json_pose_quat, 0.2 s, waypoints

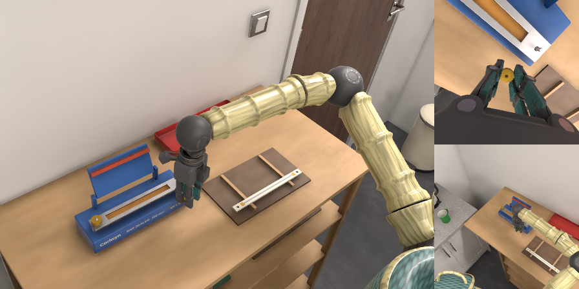R 693 -22 97, 1 0 -100, 5 -100 0, 23. Base. Camera 249 663 1054, 35 -64 -68, -83 -55 9
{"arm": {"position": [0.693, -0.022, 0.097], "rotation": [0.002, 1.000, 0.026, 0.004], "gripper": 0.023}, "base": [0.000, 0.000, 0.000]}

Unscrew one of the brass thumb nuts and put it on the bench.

{"arm": {"position": [0.681, -0.015, 0.053], "rotation": [-0.002, 0.988, -0.152, 0.005], "gripper": 0.017}}
